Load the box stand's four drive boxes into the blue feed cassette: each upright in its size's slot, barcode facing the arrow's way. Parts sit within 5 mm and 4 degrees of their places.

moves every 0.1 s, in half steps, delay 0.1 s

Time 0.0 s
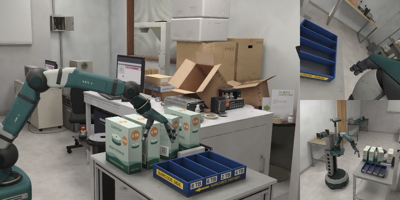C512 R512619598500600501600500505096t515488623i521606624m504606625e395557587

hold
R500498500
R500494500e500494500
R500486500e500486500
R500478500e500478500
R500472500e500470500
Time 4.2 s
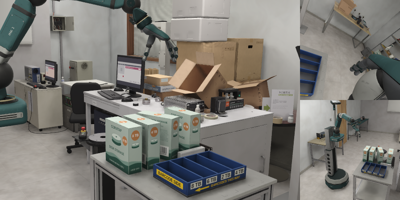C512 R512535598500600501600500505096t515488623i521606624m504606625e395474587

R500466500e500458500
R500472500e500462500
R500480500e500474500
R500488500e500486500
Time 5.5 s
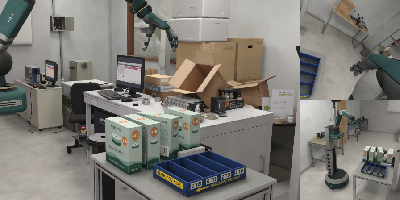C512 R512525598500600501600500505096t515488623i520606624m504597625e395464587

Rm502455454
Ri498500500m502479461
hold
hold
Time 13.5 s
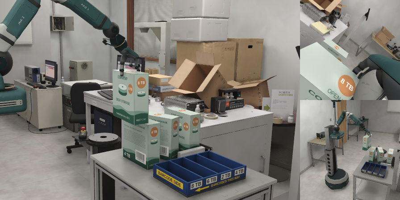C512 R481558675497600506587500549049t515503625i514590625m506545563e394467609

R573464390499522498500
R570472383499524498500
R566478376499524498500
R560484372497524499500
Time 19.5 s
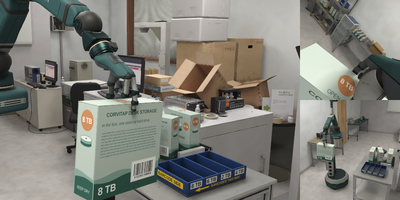C512 R484557480501600501574500433049t515503625i514590625m506545563e397475552

B500500577
R497492503 B500500579
B500500582
B500500583
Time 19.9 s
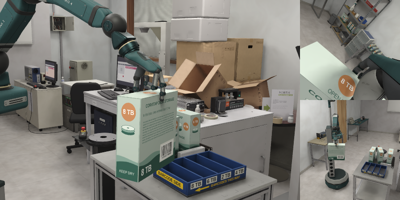C512 R504558518501600502589500454049t515503625i514590625m506545563e401475564

Rt502542493 B500500583
B500500583
B500500582
B500500580
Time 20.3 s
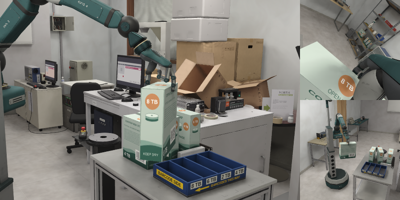C512 R512558555500600502597500475049t515503625i514590625m506545563e402475579

R498490501 B500500577
B500500574
B500500571
B500500566
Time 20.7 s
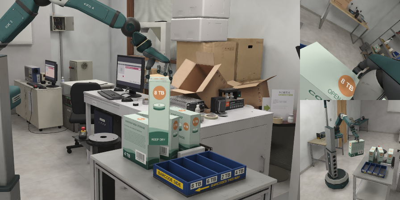C512 R512557595500600502600500498049t515503625i514590625m506545563e399475592

B500500560
R497492499 B500500554
B500500548
B500500542
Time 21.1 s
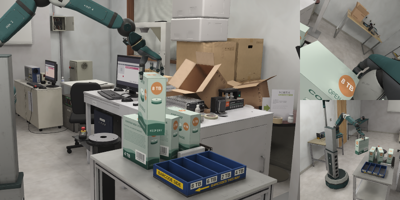C512 R504557631499600502598500520049t515503625i515590625m506545563e395475602

R497492497 B500500535
B500500527
R499490498 B500500519
R499490498 B500500512
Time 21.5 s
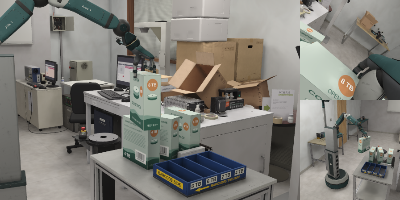C512 R497558646499600501596500530049t515503625i515590625m506545563e392475607

R499492496
R499492496 B497500503
B491500506
B485500512
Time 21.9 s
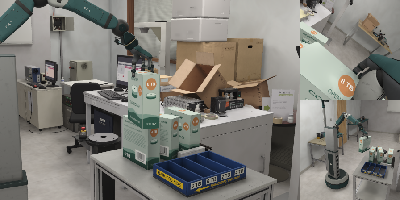C512 R495557651499600501595500533049t515503625i514590625m506545563e391475608

B480500517
B474499521
R496492501 B469499526
B464499529
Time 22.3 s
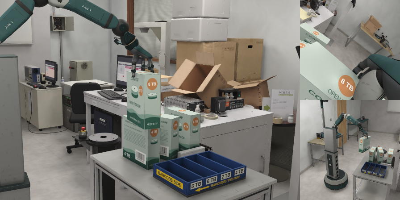C512 R495557650499600501593500537049t515503625i515590625m506545563e393475602

B459499533
B454498538
B449498542
B445498543
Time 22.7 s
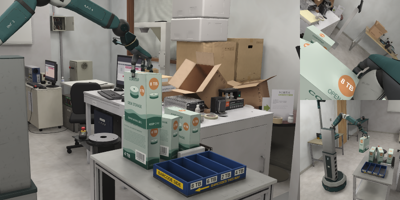C512 R494557650499600501589500547049t515503625i514590625m506545563e398475591

B442498546
B439497551
R498492501 B435497554
B432496554
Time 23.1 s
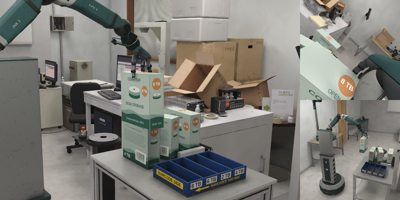C512 R494557648499600501581500559049t515503625i514590625m506545563e407475576

B431496556
B429496557
B428496557
B427496559
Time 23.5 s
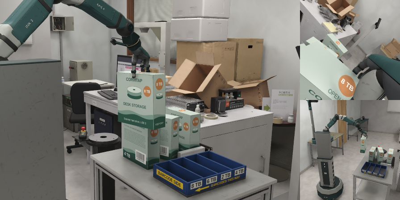C512 R493557646499600501570500572049t515503625i515590625m506545563e420475561

B426496560
B426496560
B427496559
B429496558
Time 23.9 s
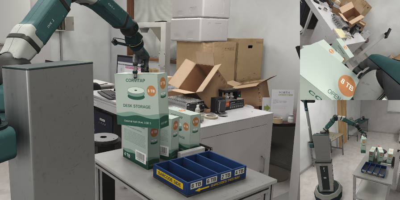C512 R493557643498600501555500583049t515503625i515590625m506545563e437475546

R497492499 B430496557
B432496555
B434496553
B437496550
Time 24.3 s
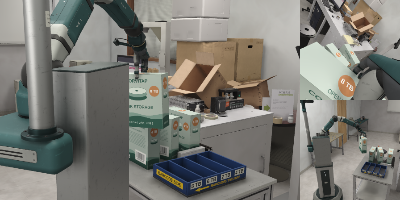C512 R493557641498600500540500592049t515503625i515590625m506545563e455475536

B440497547
B444497544
B448497542
B452497538
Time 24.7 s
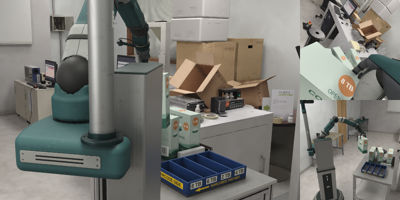C512 R494557639498600500527500596049t515503625i514590625m506545563e472475529

R499492498 B456498533
B461498529
B467498526
B472499521
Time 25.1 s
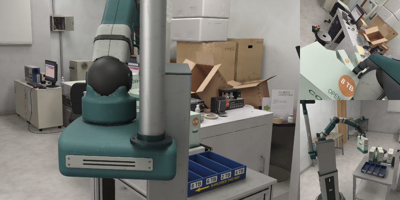C512 R495557638498600500514500599049t515503625i515590625m506545563e485475526

R497492499 B477499514
R502492499 B483499511
B489499507
B494499503
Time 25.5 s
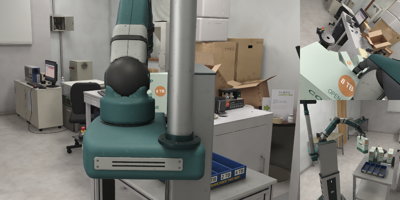C512 R496557638498600500509500600049t515503625i515590625m506545563e492475525

B497499502
B495499504
B490499508
B484499509
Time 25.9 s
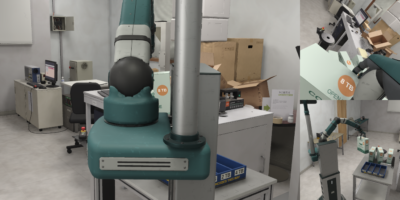C512 R497557638498600500508500600049t514503625i514590625m506545563e494475525

B478499508
B473499508
B468499509
B463499510
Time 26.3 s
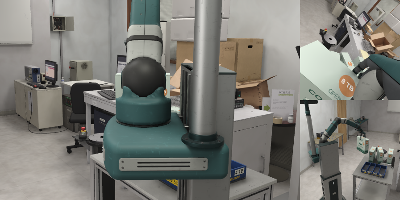C512 R498557637498600500503500600049t514503625i515590625m506545563e501475525

B458500512
B454500515
B450500519
B446500522
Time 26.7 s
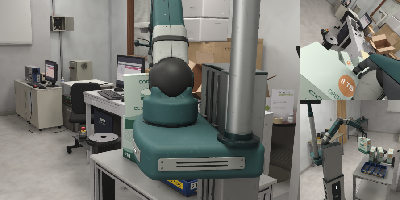C512 R505557637499600500499500600049t514503625i515590625m506545563e516475525

R501490497 B442499524
B439499527
R501492497 B436499528
B433499530
